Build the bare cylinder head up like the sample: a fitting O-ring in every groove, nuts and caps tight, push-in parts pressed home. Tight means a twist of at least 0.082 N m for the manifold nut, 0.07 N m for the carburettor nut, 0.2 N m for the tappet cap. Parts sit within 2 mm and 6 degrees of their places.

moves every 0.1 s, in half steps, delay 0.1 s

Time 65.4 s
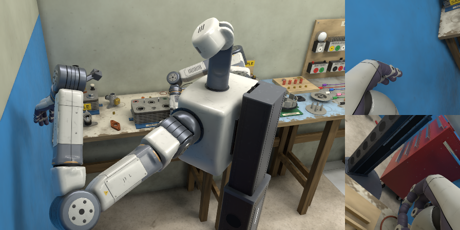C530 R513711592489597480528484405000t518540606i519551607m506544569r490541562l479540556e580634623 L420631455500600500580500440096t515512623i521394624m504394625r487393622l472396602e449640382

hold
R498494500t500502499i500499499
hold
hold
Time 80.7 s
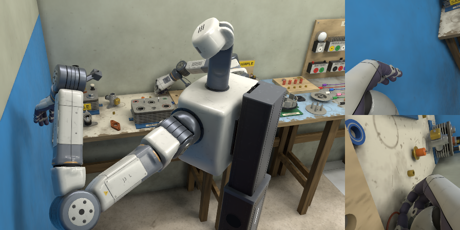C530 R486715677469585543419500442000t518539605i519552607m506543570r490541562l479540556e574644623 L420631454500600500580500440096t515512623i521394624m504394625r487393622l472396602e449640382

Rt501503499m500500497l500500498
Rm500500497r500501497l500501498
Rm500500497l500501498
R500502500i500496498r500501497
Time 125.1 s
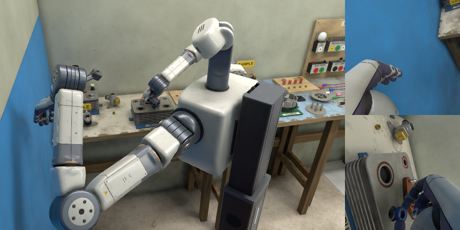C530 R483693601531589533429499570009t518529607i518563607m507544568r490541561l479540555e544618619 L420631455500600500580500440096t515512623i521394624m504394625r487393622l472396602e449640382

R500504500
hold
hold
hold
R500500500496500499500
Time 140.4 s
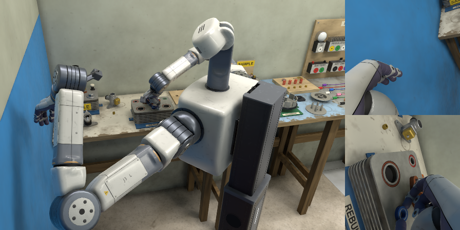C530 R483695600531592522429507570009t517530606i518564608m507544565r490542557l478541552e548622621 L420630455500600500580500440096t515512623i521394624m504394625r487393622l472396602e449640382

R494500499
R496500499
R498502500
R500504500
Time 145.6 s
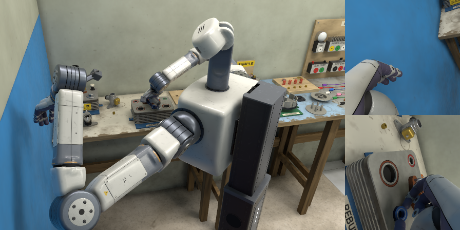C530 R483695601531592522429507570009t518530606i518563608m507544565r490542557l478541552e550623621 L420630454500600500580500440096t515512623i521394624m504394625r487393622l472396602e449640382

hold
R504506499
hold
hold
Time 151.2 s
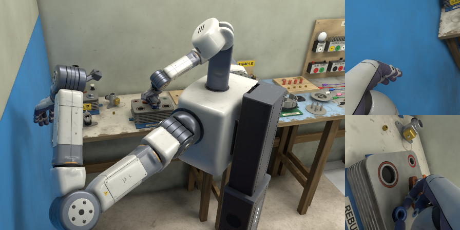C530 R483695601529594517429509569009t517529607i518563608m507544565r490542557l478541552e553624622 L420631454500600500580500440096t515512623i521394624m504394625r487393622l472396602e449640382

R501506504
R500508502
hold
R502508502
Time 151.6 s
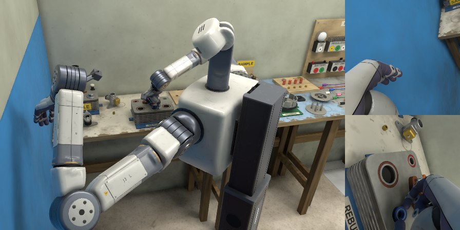C530 R483695601529594518429509569009t517529607i518563608m507544565r490542557l478541552e553624622 L420630454500600501580500440096t515512623i521394624m504394625r487393622l472396602e449640382

R502506500
R502504498
hold
R500502498
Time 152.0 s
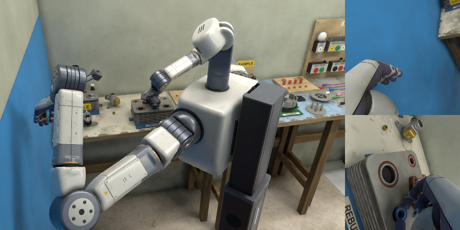C530 R483695601529594518429509570009t517530607i518563608m507544565r490542557l478541552e553624622 L420631454500600500580500440096t515512623i521394624m504394625r487393622l472396602e449640382

R501502496
hold
R496500497
R496502499
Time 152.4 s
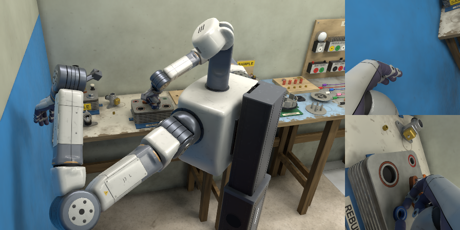C530 R483695600529594517429509570009t517530606i518563608m507544565r490542557l478541552e552624622 L420630455500600500580500440096t515512623i521394624m504394625r487393622l472396602e449640382

R498504500
R498506500
hold
R496506501
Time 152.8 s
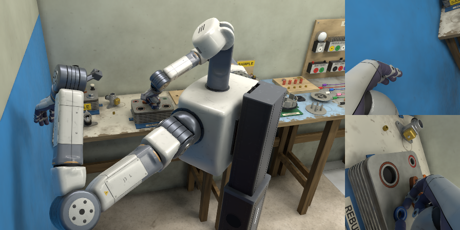C530 R483695600529594518429509570009t517530607i518563608m507544565r490542557l478541552e552624622 L420630454500600500580500440096t515512623i521394624m504394625r487393622l472396602e449640382

hold
R496504501
R498502502
R500504502
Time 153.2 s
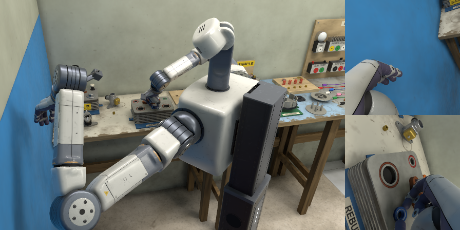C530 R483695600529594518429509570009t517529607i518563608m507544565r490542557l478541552e552624622 L420630454500600500580500440096t515512623i521394624m504394625r487393622l472396602e449640382

R500506500
hold
R500508500
R497506504
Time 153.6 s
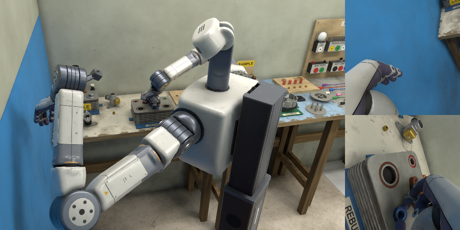C530 R483695600529594518429509570009t517529607i518563608m507544565r490542557l478541552e552624622 L420630454500600500580500440096t515512623i521394624m504394625r487393622l472396602e449640382

R497504506
hold
R497502506
hold
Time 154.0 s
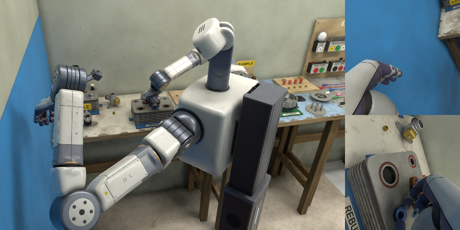C530 R483695601529594517429509569009t517529607i518562607m507544565r490542557l478541552e552624622 L420630454500600501580500440096t515512623i521394624m504394625r487393622l472396602e449640382

R499502504
R501504504
R499506504
R500506502
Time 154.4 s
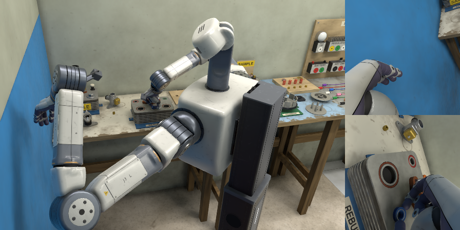C530 R483695601529594517429509569009t517529607i518562607m507544565r490542557l478541552e552624622 L420630454500600500580500440096t515512623i521394624m504394625r487393622l472396602e449640382

R500508502
R501506506
R501504506t501504497i500497500
R501504504
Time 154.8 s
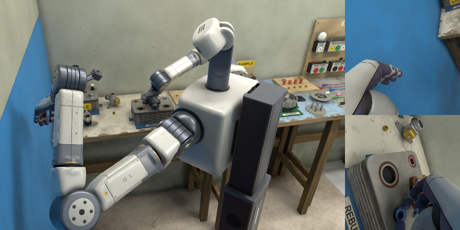C530 R483696601529594517429509569009t517529607i518562607m507544565r490542557l478541552e553624622 L420630454500600501580500440096t515512623i521394624m504394625r487393622l472396602e449640382

R502506502
hold
R500508502
hold
R501506504
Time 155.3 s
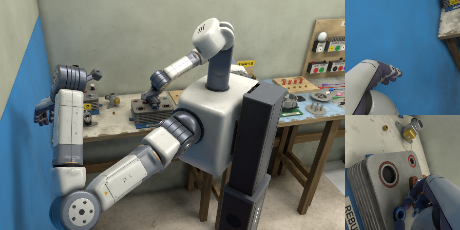C530 R483696601529594518429509569009t518529607i518562607m507544565r490542557l478541552e553624622 L420630454500600501580500440096t515512623i521394624m504394625r487393622l472396602e449640382

R505504507
hold
R503502507
R502502502
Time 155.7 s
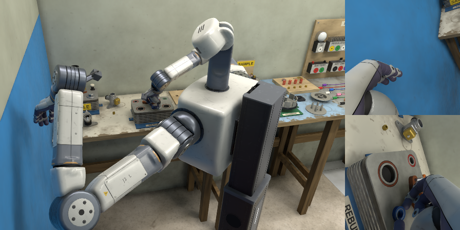C530 R484695601529594517428509569009t519529607i518562608m507544565r490542557l478541552e553624622 L420631454500600501580500440096t515512623i521394624m504394625r487393622l472396602e449640382

R502504502
R502506502
R502508502
R500508500
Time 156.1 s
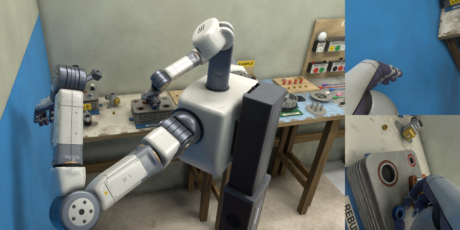C530 R484695601529594518429509569009t519530607i518563608m507544565r490542557l478541552e553624622 L420630454500600500580500440096t515512623i521394624m504394625r487393622l472396602e449640382

R502508502
R504506501
hold
R502504498
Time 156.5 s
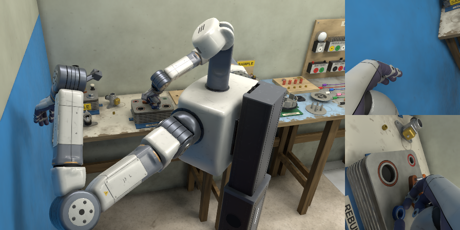C530 R484695601529594518429509570009t519530606i518563608m507544565r490542557l478541552e553625622 L420631454500600500580500440096t515512623i521394624m504394625r487393622l472396602e449640382

R502502498
R503502496
hold
R499500496
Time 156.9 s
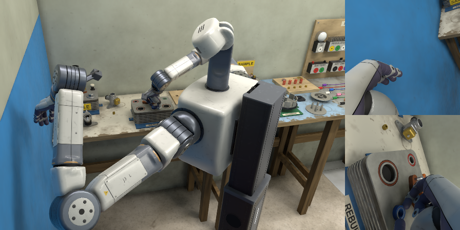C530 R484695601529594518429509570008t518530606i518563608m507544565r490542557l478541552e553624622 L420631455500600500580500440096t515512623i521394624m504394625r487393622l472396602e449640382

R499502496
R499504496
R501506496
R500506498
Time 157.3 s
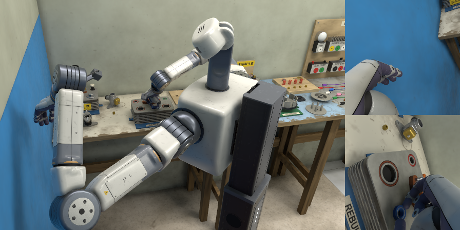C530 R484695600529594517429509570008t518531606i518564609m507544565r490542557l478541552e553624622 L420630455500600500580500440096t515512623i521394624m504394625r487393622l472396602e449640382

R500508500
hold
hold
hold
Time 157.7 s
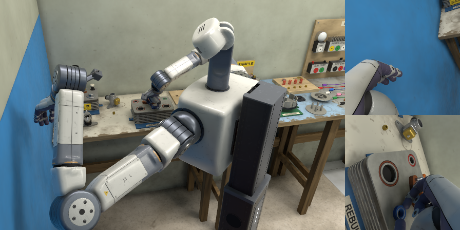C530 R484695600529594518429509570008t518530606i518563608m507544565r490542557l478541552e553625622 L420630454500600500580500440096t515512623i521394624m504394625r487393622l472396602e449640382

R500506500
hold
R496502497
R497502495t499502498
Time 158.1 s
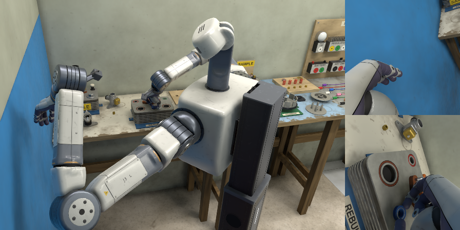C530 R484695600529594518429509570008t518530606i518563608m507544565r490542557l478541552e553625622 L420630454500600500580500440096t515512623i521394624m504394625r487393622l472396602e449640382

R494502497
R496500497
R498502500
hold
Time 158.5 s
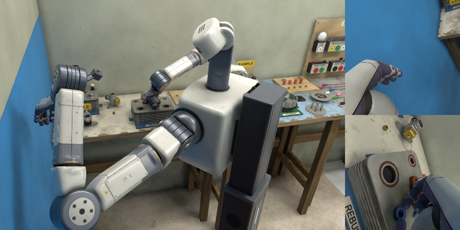C530 R483695600529594517429509570008t517530606i518563609m507544565r490542557l478541552e552625622 L420630455500600500580500440096t515512623i521394624m504394625r487393622l472396602e449640382

R500504500
R500506500
hold
R496506499
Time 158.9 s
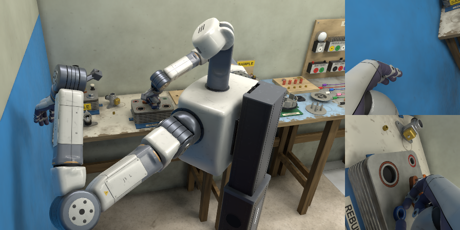C530 R483695600529594518429509570008t517530606i518563608m507544565r490542557l478541552e552625622 L420630454500600500580500440096t515512623i521394624m504394625r487393622l472396602e449640382

R494504499
R494502499
R498504500
R500506502
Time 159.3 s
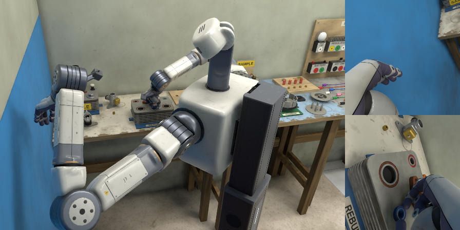C530 R483695600529594517429509570008t517530606i518563608m507544565r490542557l478541552e552625622 L420630455500600500580500440096t515512623i521394624m504394625r487393622l472396602e449640382

hold
R500508500
hold
R498506502
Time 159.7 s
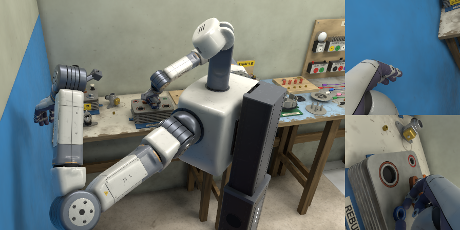C530 R483695600529594518429509570009t517530606i518563608m507544565r490542557l478541552e553625622 L420630454500600500580500440096t515512623i521394624m504394625r487393622l472396602e449640382

R495502503
R494504501
R491502503
R495500505
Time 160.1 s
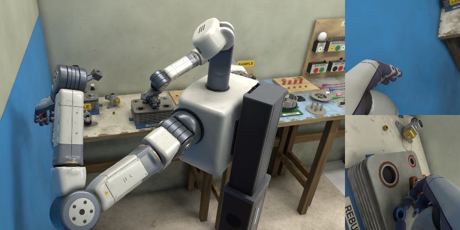C530 R483695600529594517429509570009t517529607i518562608m507544565r490542557l478541552e552625622 L420630454500600500580500440096t515512623i521394624m504394625r487393622l472396602e449640382

R499502504
hold
R499504504
R499506504
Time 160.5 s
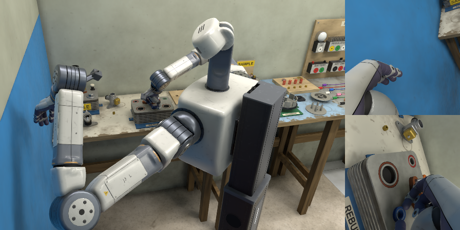C530 R483695601529594517429509569009t517529607i518562608m507544565r490542557l478541552e553625622 L420630454500600500580500440096t515512623i521394624m504394625r487393622l472396602e449640382

R500506502
R497506504
R497504506
R495502507
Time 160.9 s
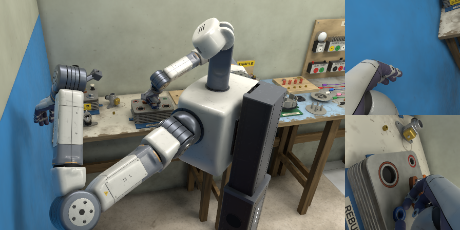C530 R483695601529594517429509569009t517529607i518562608m507544565r490542557l478541552e553625622 L420630454500600501580500440096t515512623i521394624m504394625r487393622l472396602e449640382

R497504504
R500506502
hold
R500508502
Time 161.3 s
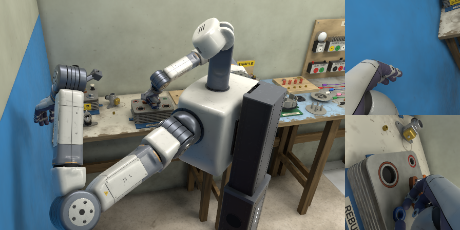C530 R483695601529594518429509569009t517529607i518562608m507544565r490542557l478541552e553625622 L420630454500600500580500440096t515512623i521394624m504394625r487393622l472396602e449640382

hold
R499506504t501503498
R499504506
R499504508
R498502510
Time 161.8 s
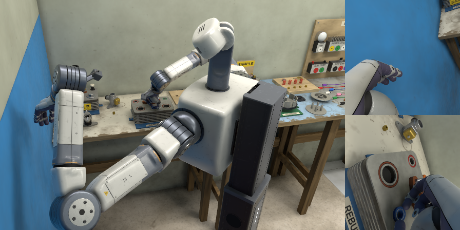C530 R483695601529594518429509569009t517529607i518562608m507544565r490542557l478541552e553625622 L420630454500600500580500440096t515512623i521394624m504394625r487393622l472396602e449640382

R499500506
R500502502
R500504502
R500506502
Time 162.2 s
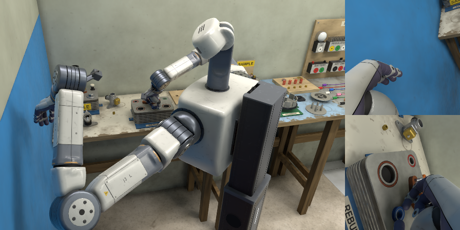C530 R483695601529594517429509569009t518529608i518562608m507544565r490542557l478541552e553625622 L420630454500600500580500440096t515512623i521394624m504394625r487393622l472396602e449640382

R500508502
hold
R501506504
R501504504
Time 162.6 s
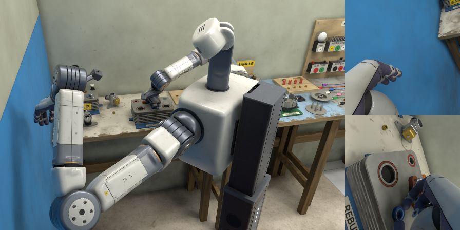C530 R483696601529594518429509570009t518529607i518562607m507544565r490542557l478541552e553625622 L420630454500600501580500440096t515512623i521394624m504394625r487393622l472396602e449640382

hold
R503500505
R503502505
R503502505
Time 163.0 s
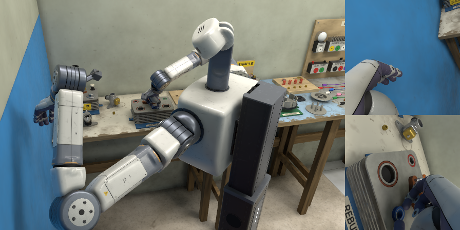C530 R484695601529594517429509569009t518529607i518562608m507544565r490542557l478541552e554625622 L420631454500600500580500440096t515512623i521394624m504394625r487393622l472396602e449640382

R502500500t500505497i501496499
R501500496
R499504496
R496506497
